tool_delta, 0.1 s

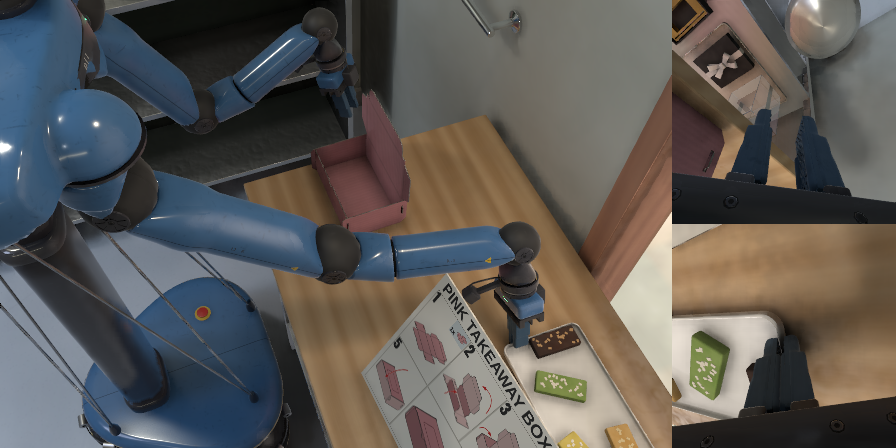R 310 1159 523, 13 92 -37, -30 39 87, 4. L -5 1119 1095, 26 96 -12, 42 0 91, 25. Base. Camera 1178, -3 83 56, 100 3 0

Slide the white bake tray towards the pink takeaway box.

R501505498498500500496 L500500500 B500500500
